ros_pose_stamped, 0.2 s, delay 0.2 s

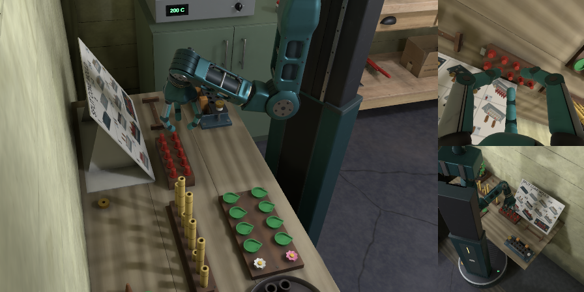R 227 -227 963, -1 0 -100, 52 86 -1, 41, tips 0 -29 152, 25 14 153, -25 14 153. Base. Camera 910 544 1741, -57 -51 -64, -70 71 6
pose: {position: {x: 0.2269, y: -0.2267, z: 0.9633}, orientation: {x: -0.268, y: -0.963, z: 0.004, w: 0.006}}
gripper: {position: 0.0409}
thumb: {thumb_x: 0.0000, thumb_y: -0.0288, thumb_z: 0.1525}
index: {index_x: 0.0249, index_y: 0.0144, index_z: 0.1525}
middle: {middle_x: -0.0248, middle_y: 0.0143, middle_z: 0.1526}
base: {forward: 0.0000, left: 0.0000, turn_left: 0.000}

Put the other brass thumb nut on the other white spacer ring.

pose: {position: {x: 0.3214, y: -0.2032, z: 0.9735}, orientation: {x: -0.146, y: -0.989, z: -0.001, w: 0.001}}
gripper: {position: 0.0414}
thumb: {thumb_x: 0.0000, thumb_y: -0.0286, thumb_z: 0.1520}
index: {index_x: 0.0253, index_y: 0.0145, index_z: 0.1526}
middle: {middle_x: -0.0249, middle_y: 0.0148, middle_z: 0.1527}
base: {forward: -0.0001, left: 0.0000, turn_left: 0.000}
